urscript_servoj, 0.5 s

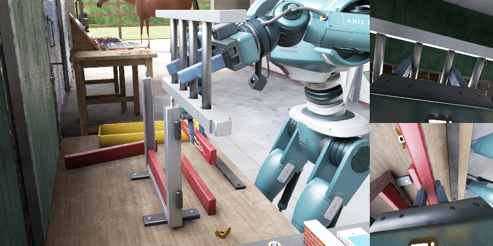R joints 75 45 -107 119 68 -65 -10, 347 -131 110, 1 13 -99, -100 1 0, 22. L joints 91 89 -85 114 50 -35 45, 548 428 444, 94 -1 -34, 2 100 1, 79. Torso joints 406. Base. Camera 705 1036 552, -25 -92 -30, -96 27 -1
servoj([1.3134, 0.7772, -1.8626, 2.0704, 1.1853, -1.1317, -0.1816]) # right
rq_move(205) # right
servoj([1.5946, 1.5605, -1.4802, 1.9984, 0.8759, -0.6166, 0.7853]) # left
rq_move(71) # left
set_torso([0.406])
set_base([0.000, 0.000, 0.0000])

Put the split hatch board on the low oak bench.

servoj([1.1419, 0.7980, -1.9350, 1.9428, 1.0182, -0.9732, -0.2365]) # right
rq_move(252) # right
servoj([1.5970, 1.5642, -1.4761, 2.0048, 0.8777, -0.6219, 0.7843]) # left
rq_move(163) # left
set_base([0.000, 0.000, -0.0001])
